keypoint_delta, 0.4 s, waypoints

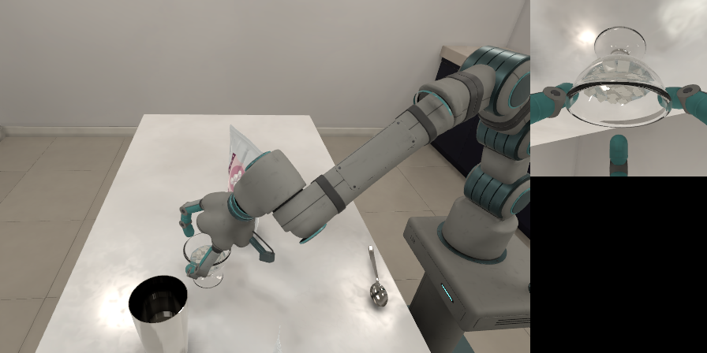R -112 542 546, -49 82 30, -79 -28 -54, 81, tips 0 -60 179, 47 33 179, -28 17 174. Camera 647, 3 55 83, 100 -5 0

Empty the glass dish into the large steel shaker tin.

R484430498471493487513507481t500518496i483478494m500500500
